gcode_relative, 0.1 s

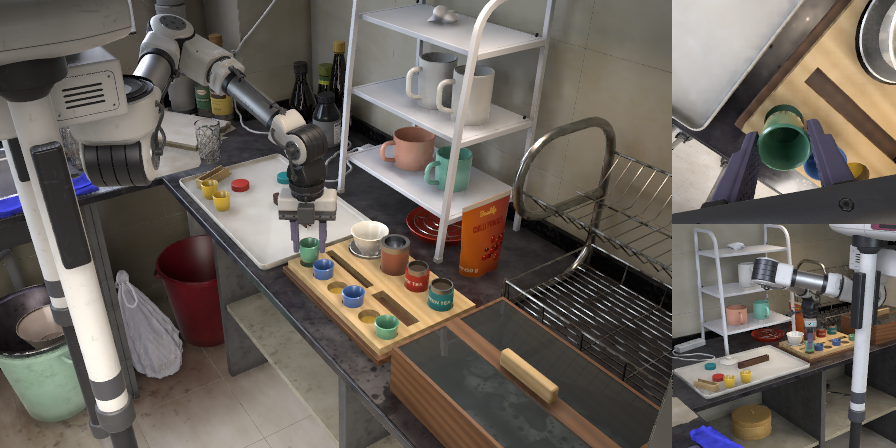R 570 -17 69, 0 0 -100, 81 -59 0, 41. Base. Camera 14 -985 784, 46 72 -51, 84 -54 -1

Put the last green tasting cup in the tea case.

G91 G1 X0.1 Y0.4 Z-1.3 A0.0 B0.0 C0.0 S31.4
